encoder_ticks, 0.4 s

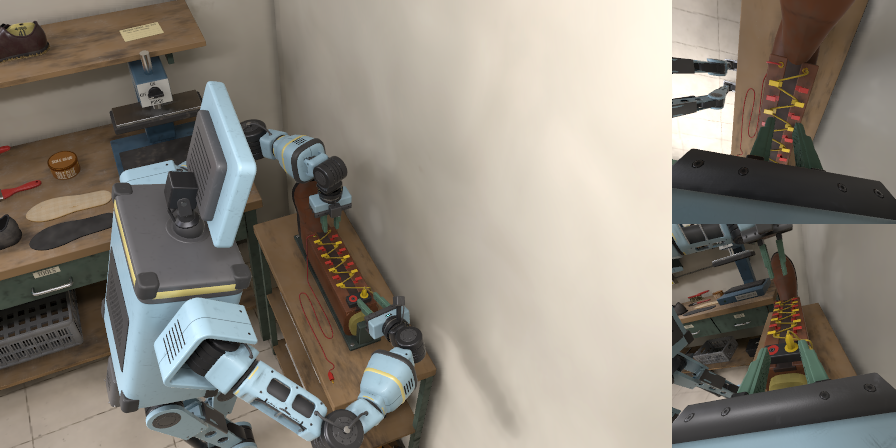R joints 68 46 -60 89 137 -61 98, 484 -117 189, -10 96 -26, 100 10 -1, 40. L joints 105 32 -80 101 90 -99 -21, 472 131 250, 0 0 -100, 100 -1 0, 26. Torso joints 473. Base. Camera -12 -1066 1617, 27 64 -73, 92 -38 0
2817,2573,1366,3056,3611,1357,3157,40,3248,2413,1143,3201,3073,917,1806,26,473,0,0,2048

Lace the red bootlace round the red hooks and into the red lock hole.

2878,2683,1300,3214,3471,1401,3324,40,3248,2413,1143,3201,3073,917,1806,26,473,0,0,2048
